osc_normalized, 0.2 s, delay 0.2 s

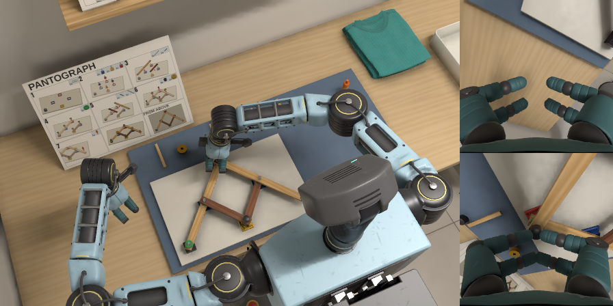R 473 121 892, 6 16 -99, -94 34 0, 8, tips 19 -12 108, 19 12 108, -19 5 107, -19 -6 107. L 415 413 958, 0 0 -100, -91 -41 -1, 24, tips 19 20 109, 19 -20 109, -19 -20 109, -19 20 109. Base. Camera -139 309 2242, 41 -16 -90, -39 -92 -1

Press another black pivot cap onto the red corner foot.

[0.000, 0.000, -0.031, 0.000, 0.000, 0.000, 1.00, 0.000, 0.000, 0.000, 0.000, 0.000, 0.000, 0.000, 0.000, 0.000, 0.000, 0.000, 0.000, 0.000, 0.000, 0.000, 0.000, 0.000, 0.000, 0.56, 0.000, 0.000, 0.000, 0.000, 0.000, 0.000, 0.000, 0.000, 0.000, 0.000, 0.000, 0.000, 0.000, 0.000, 0.000]
